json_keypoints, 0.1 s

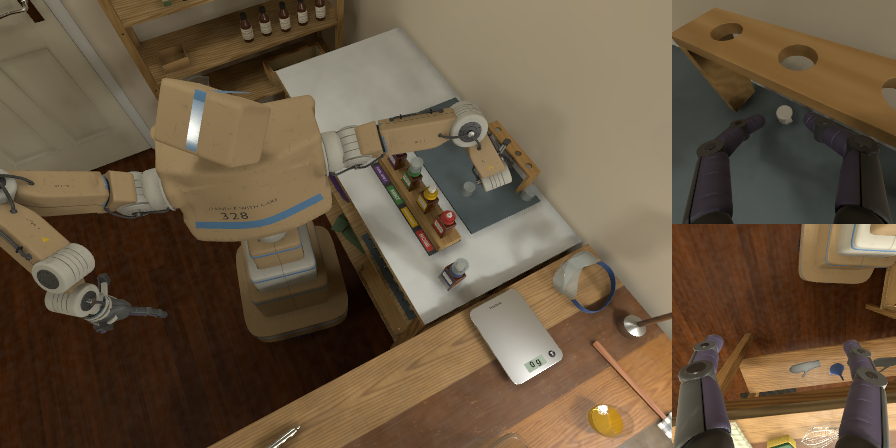R 301 -362 185, 0 0 -100, 0 100 0, 126, tips 0 -74 146, 0 74 147. L -16 826 42, -56 58 -59, 72 69 -1, 40, tips 0 29 146, 0 -28 147. Base. Camera 617 96 1145, -42 10 -90, 25 97 -1
{"right": {"points": [301.6, -362.5, 305.2, 301.3, -435.5, 185.2, 301.5, -289.4, 185.2], "thumb": [0.0, -74.4, 146.1], "index": [0.0, 73.6, 146.7]}, "left": {"points": [51.1, 756.2, 112.3, 5.3, 846.9, 41.7, -38.3, 805.1, 42.0], "thumb": [0.0, 28.8, 145.6], "index": [0.0, -28.2, 146.7]}, "base": [0.0, 0.0, 0.000]}

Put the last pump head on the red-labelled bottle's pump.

{"right": {"points": [301.4, -362.0, 305.3, 301.1, -435.1, 185.3, 301.3, -289.0, 185.3]}, "left": {"points": [51.1, 756.8, 110.6, 3.4, 845.6, 39.9, -36.1, 807.8, 40.2], "thumb": [0.0, 24.8, 146.6], "index": [0.0, -23.2, 146.7]}}
